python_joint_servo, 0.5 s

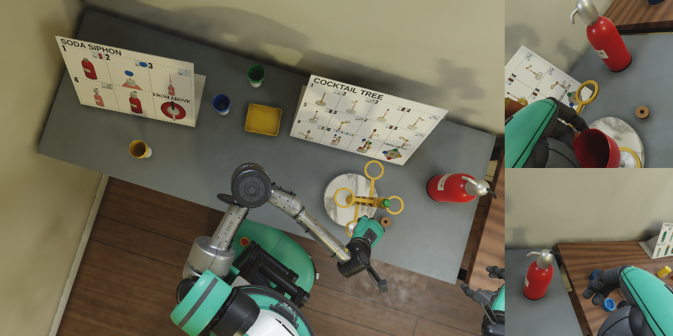R joints 144 72 -108 113 86 -87 67, 461 -301 452, 8 16 -98, 90 -43 1, 58, tips 15 11 124, 24 83 125, 6 84 125, -10 40 66, -21 39 59. L joints 106 17 -101 114 62 -78 94, 404 -78 223, -2 0 -100, -99 17 2, 35, tips 15 -12 124, 15 -79 126, 7 -45 63, -10 -43 56, -22 -42 51. Torso joints 321. Base. Camera 293 271 1414, 5 3 -100, 61 -79 1
right.servo_j([2.510, 1.250, -1.892, 1.967, 1.497, -1.525, 1.170])
right.gripper.move(0.058)
right.move_thumb(0.015, 0.011, 0.124)
right.move_index(0.024, 0.083, 0.125)
right.move_middle(0.006, 0.084, 0.125)
right.move_ring(-0.010, 0.040, 0.066)
right.move_little(-0.021, 0.039, 0.059)
left.servo_j([1.852, 0.294, -1.766, 1.992, 1.081, -1.356, 1.633])
left.gripper.move(0.035)
left.move_thumb(0.015, -0.012, 0.124)
left.move_index(0.015, -0.079, 0.126)
left.move_middle(0.007, -0.045, 0.063)
left.move_ring(-0.010, -0.043, 0.056)
left.move_little(-0.022, -0.042, 0.051)
torso.move(0.321)
base.move(0.000, 0.000, 0.000)

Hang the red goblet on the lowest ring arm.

right.servo_j([2.512, 1.249, -1.891, 1.965, 1.498, -1.528, 1.169])
right.move_index(0.024, 0.084, 0.125)
right.move_little(-0.022, 0.039, 0.060)
left.servo_j([1.772, 0.266, -1.866, 1.974, 0.952, -1.297, 1.704])
left.gripper.move(0.019)
left.move_thumb(0.016, -0.027, 0.123)
left.move_index(0.016, -0.066, 0.124)
left.move_middle(0.007, -0.045, 0.062)
left.move_ring(-0.010, -0.043, 0.055)
torso.move(0.320)
